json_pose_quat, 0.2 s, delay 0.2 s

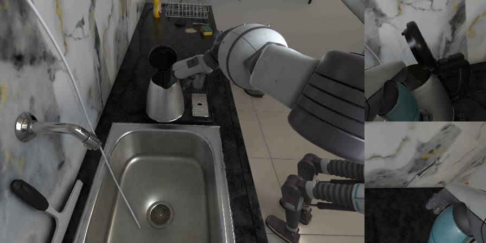R 859 118 1277, 0 0 -100, 100 0 0, 119, tips 21 -14 152, 30 130 154, 6 130 155. L 667 470 1013, 29 -6 -96, -48 -87 -10, 0, tips 22 -46 153, 31 -66 155, 6 -64 152. Camera 201 942 1513, 47 -50 -72, -70 -72 4
{"right": {"position": [0.859, 0.118, 1.277], "rotation": [0.000, 0.707, 0.707, -0.001], "gripper": 0.119, "thumb": [0.021, -0.014, 0.152], "index": [0.030, 0.130, 0.154], "middle": [0.006, 0.130, 0.155]}, "left": {"position": [0.667, 0.470, 1.013], "rotation": [0.011, -0.955, 0.255, -0.148], "gripper": 0.000, "thumb": [0.022, -0.046, 0.153], "index": [0.031, -0.066, 0.155], "middle": [0.006, -0.064, 0.152]}}

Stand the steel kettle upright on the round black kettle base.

{"right": {"position": [0.858, 0.118, 1.278], "rotation": [0.000, 0.707, 0.707, 0.000]}, "left": {"position": [0.705, 0.417, 1.016], "rotation": [0.016, -0.947, 0.281, -0.156], "thumb": [0.026, -0.083, 0.136], "index": [0.028, -0.041, 0.143], "middle": [0.007, -0.057, 0.149]}}
